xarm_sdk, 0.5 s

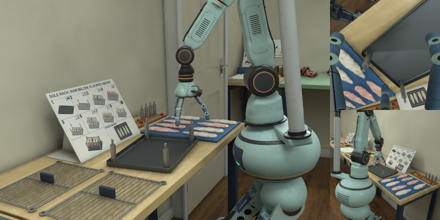R 268 -17 137, 0 0 -100, 100 -1 0, 142, tips 0 -82 147, 71 41 147, -71 41 147. Base. Camera 359 1363 495, 0 -97 -23, -100 1 -4
arm.set_servo_cartesian([268.0, -17.1, 136.8, -179.7, -0.2, 89.2])
arm.set_gripper_position(850)
arm.move_thumb(0.0, -82.3, 146.7)
arm.move_index(71.1, 40.9, 146.9)
arm.move_middle(-70.7, 40.9, 146.9)
base.move(0.0, 0.0, 0.0)

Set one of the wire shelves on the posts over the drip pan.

arm.set_servo_cartesian([267.9, -17.2, 136.8, -179.7, -0.2, 89.2])
arm.move_thumb(0.0, -82.2, 146.7)
arm.move_index(70.6, 40.3, 146.7)
arm.move_middle(-71.1, 41.0, 146.7)
base.move(10.8, 36.9, 0.5)
